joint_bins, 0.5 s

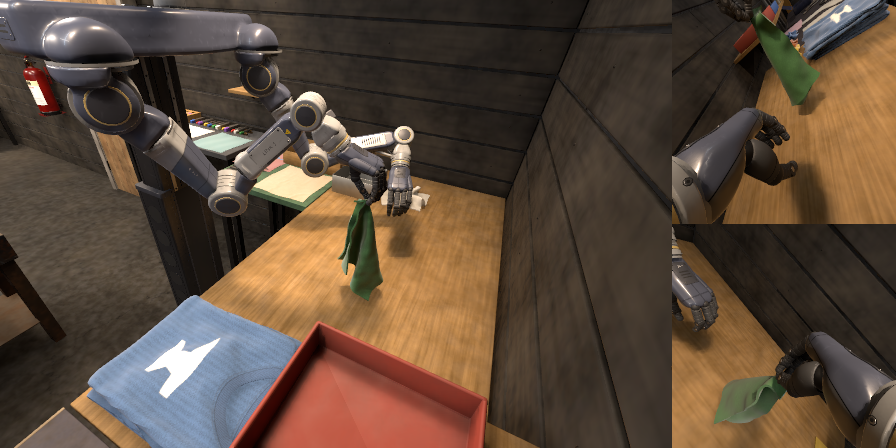R joints -60 41 29 99 -24 -88 -2, 488 83 1122, 13 5 -99, 92 37 14, 0, tips 16 45 122, 20 55 125, 3 55 125, -13 50 122, -28 52 109. L joints 36 35 -4 66 48 -106 -91, 490 323 963, 5 -13 -99, -34 93 -14, 34, tips 15 -22 124, 21 -71 125, 4 -72 125, -12 -72 122, -28 -75 109. Torso joints 711. Base. Camera 701 -535 1469, -36 75 -55, 89 46 5

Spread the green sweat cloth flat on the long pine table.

128 128 128 128 128 128 128 1 128 128 128 128 128 128 128 128 128 128 128 128 128 128 128 128 128 128 128 128 128 128 92 128 128 128 128 128 128 128 128 128 128 128 128 128 128 128 128 128 128 128
